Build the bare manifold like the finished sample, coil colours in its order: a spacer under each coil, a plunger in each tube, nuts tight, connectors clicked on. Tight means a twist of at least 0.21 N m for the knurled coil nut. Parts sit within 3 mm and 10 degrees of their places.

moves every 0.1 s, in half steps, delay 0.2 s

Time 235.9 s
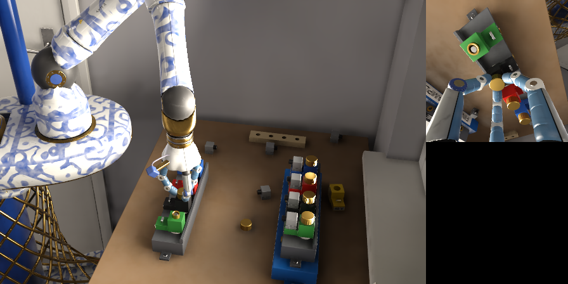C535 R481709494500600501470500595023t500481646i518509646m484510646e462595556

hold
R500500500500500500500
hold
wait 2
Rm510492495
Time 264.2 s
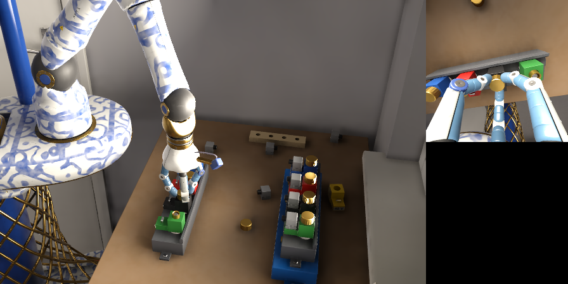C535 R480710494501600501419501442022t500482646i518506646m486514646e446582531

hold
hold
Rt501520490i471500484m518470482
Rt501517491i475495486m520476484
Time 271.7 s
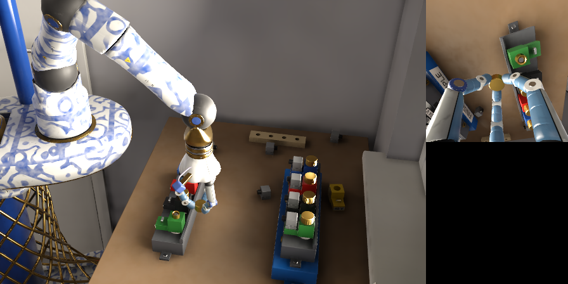C535 R490706481500600500442500581023t500480646i516509646m483509646e430592493

R451494486500426502500e447500481
R460500488500442502500e455508479
R471504491500462500500e461514477
R484502494500480500500e475510484
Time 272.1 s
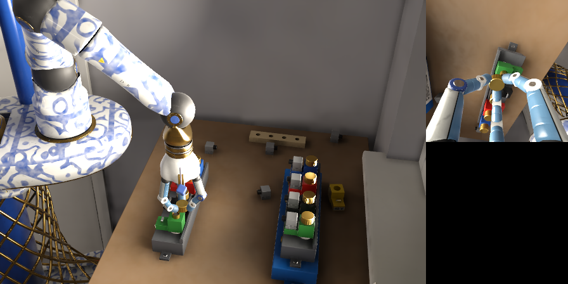C535 R480704478500600500407500538023t500480646i516509646m483509646e418590489

R493500498
R500500500
hold
hold
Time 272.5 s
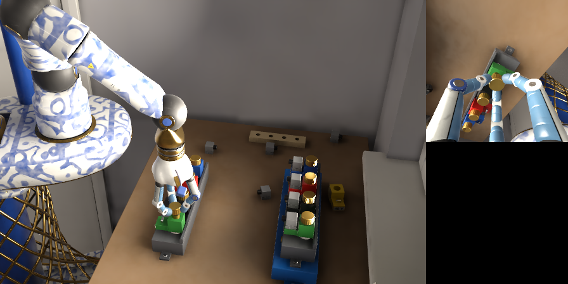C535 R477705477500600500403500525023t500480646i516509646m483509646e412592486

R500504502
R501508504
R501510504
R500512502
R500514500
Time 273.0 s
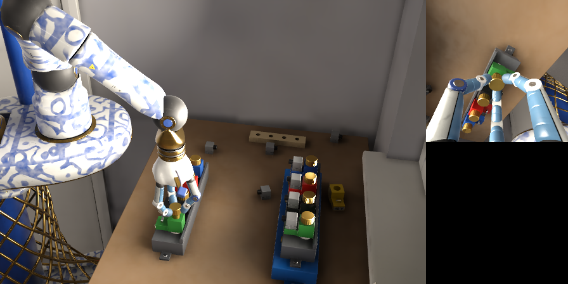C535 R477706477500600500403500526023t500480646i516509646m483509646e413593486

R500512500
R500506500
R500502500
hold
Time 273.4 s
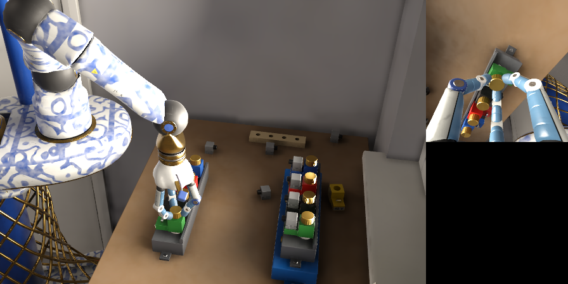C535 R477709477500600500403500526023t500480646i517509646m483510646e414594485

hold
R500500500500544500500
R500500500500588500500
R500502502500608500500
R500500500502610500500m513491493
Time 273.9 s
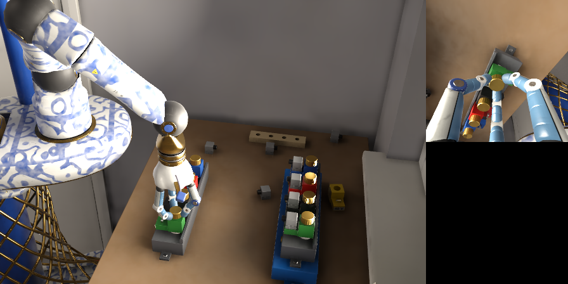C535 R477709477500600500407500536023t500480646i517509646m483510646e415593486

R500500500502608500500
R500500500500608500500
R500500500500610500500
R500500500500608502500
